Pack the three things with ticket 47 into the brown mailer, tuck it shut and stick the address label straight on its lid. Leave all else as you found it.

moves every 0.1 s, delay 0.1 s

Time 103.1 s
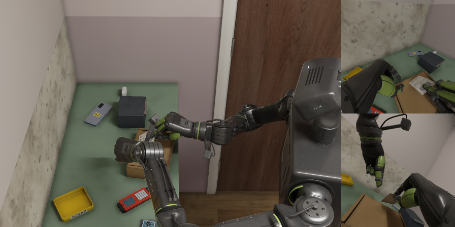C544 R485777514419558514443418510000t515539624i517549625m506545563r490543556l478542551e576806562 L470779500517581556595500470006t515468625i516438625m506456574r490460566l479461559e510748392

hold
R501499500
R501499501
hold
hold
hold
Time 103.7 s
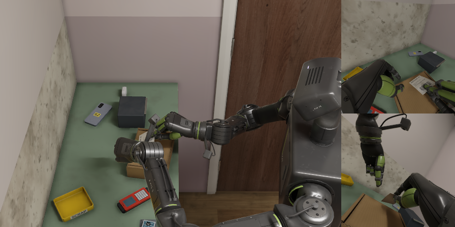C544 R486777514419558514443418510000t515539624i517549625m506545563r490543556l478542551e577806562 L470779500517581556595500470006t515468625i516438625m506456574r490460566l479461559e510748392

R501500498500501500500
R502502496500503500500
R502505494500504500500
R503508494500505500500 L501499500
R505512495 L503501503
R506514497 L505504508
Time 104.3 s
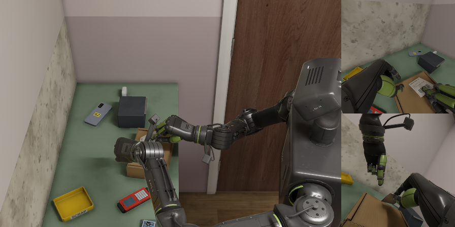C544 R486780513420558518444418513000t515539624i517549625m506545563r490543556l478542551e576809557 L470779500517581557595500470006t515468625i516438625m506456574r490460566l479461559e510748393

R507514499 L509509515501500499500
R508513499 L512513521
R506511499 L513515522502499499500e497506517
R504508499 L512515522e498508516
L509516518e499511514
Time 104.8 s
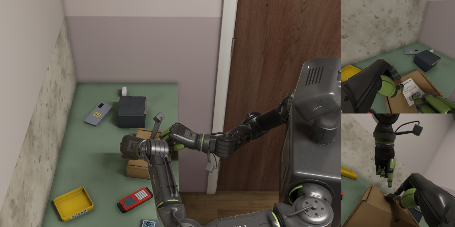C544 R489787512420558518444418514000t515539624i517549625m506545563r490543556l478542551e582812557 L474785508518580558596499471006t515468625i516438625m506456574r490460566l479461559e509751398

L506517514e499510514
Rt505512496i501494498 L504515509
R501499499 L502512504
L501509501
L501509499
